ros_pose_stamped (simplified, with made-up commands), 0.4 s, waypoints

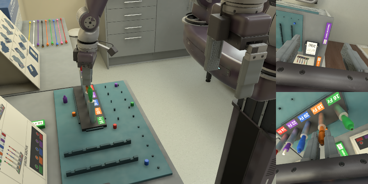R 474 -207 164, 9 -3 -100, 32 95 0, 16. L 269 275 406, 0 1 -100, 0 100 1, 94. Base. Camera 556 636 644, -26 -80 -54, -95 30 1
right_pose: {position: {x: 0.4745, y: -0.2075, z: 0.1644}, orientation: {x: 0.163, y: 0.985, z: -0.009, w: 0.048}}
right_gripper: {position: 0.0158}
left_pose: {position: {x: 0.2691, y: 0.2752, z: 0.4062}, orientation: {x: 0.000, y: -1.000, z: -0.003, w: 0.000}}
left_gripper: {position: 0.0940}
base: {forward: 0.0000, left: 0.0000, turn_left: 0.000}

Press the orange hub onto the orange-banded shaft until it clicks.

right_pose: {position: {x: 0.4735, y: -0.2070, z: 0.1505}, orientation: {x: 0.163, y: 0.985, z: -0.010, w: 0.048}}
right_gripper: {position: 0.0000}
left_pose: {position: {x: 0.2691, y: 0.2749, z: 0.4063}, orientation: {x: 0.000, y: -1.000, z: 0.000, w: 0.000}}
base: {forward: -0.0001, left: 0.0000, turn_left: 0.000}
